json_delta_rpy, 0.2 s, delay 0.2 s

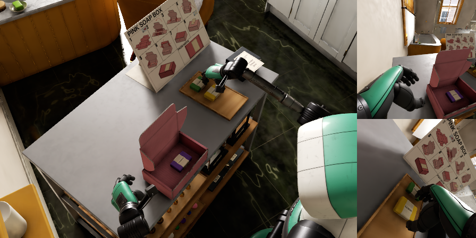R 653 -395 803, 0 -20 -98, 100 -1 0, 66, tips 15 6 124, 21 87 125, 4 88 126, -13 89 121, -27 90 109. L 556 187 929, 8 -64 -76, -100 -1 -10, 47, tips 15 -16 125, 21 -78 125, 4 -78 126, -12 -78 122, -27 -80 109. Base. Camera 172 475 1904, 36 -47 -81, -80 -60 -1

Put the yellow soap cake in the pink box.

{"right": {"position": {"x": 0.1, "y": 0.3, "z": -12.0}}, "left": {"grip": 0.48}}
